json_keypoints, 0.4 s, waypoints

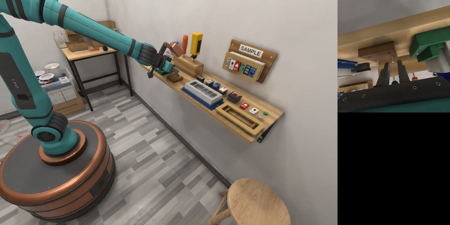R 782 -60 892, 79 21 -57, -26 97 0, 20. Base. Camera 421 -776 1290, 31 67 -67, 92 -39 4
{"arm": {"points": [686.8, -84.9, 960.1, 787.3, -79.5, 891.8, 777.0, -40.4, 891.6]}, "base": [0.0, 0.0, 0.000]}

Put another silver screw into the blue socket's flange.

{"arm": {"points": [686.8, -84.9, 959.9, 786.3, -75.6, 891.5, 778.0, -44.3, 891.3]}, "base": [-0.1, 0.0, 0.000]}
